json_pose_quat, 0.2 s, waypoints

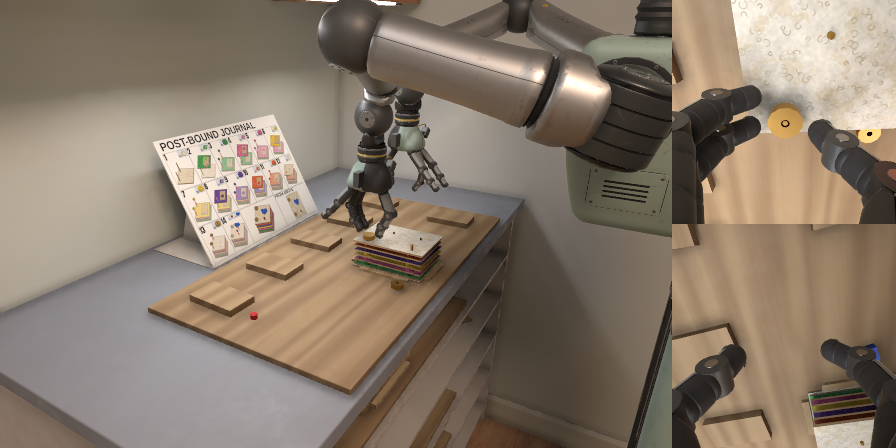R 537 -216 992, 0 0 -100, -99 13 0, 52, tips 0 -36 145, 23 103 129, 0 34 147, -23 103 129. L 502 39 964, 0 1 -100, -99 13 0, 33, tips 0 26 145, 23 -24 146, 0 -24 146, -23 -101 130. Base. Camera 49 948 1373, 47 -80 -37, -86 -51 1
{"right": {"position": [0.537, -0.216, 0.992], "rotation": [0.001, -0.658, 0.753, 0.001], "gripper": 0.052, "thumb": [0.000, -0.036, 0.145], "index": [0.023, 0.103, 0.129], "middle": [0.000, 0.034, 0.147], "ring": [-0.023, 0.103, 0.129]}, "left": {"position": [0.502, 0.039, 0.964], "rotation": [0.003, -0.659, 0.752, 0.001], "gripper": 0.033, "thumb": [0.000, 0.026, 0.145], "index": [0.023, -0.024, 0.146], "middle": [0.000, -0.024, 0.146], "ring": [-0.023, -0.101, 0.130]}, "base": [0.000, 0.000, 0.000]}

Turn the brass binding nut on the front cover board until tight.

{"right": {"gripper": 0.053}, "left": {"position": [0.502, 0.039, 0.953], "rotation": [0.003, -0.658, 0.753, 0.001], "index": [0.023, -0.024, 0.147], "ring": [-0.023, -0.102, 0.128]}}
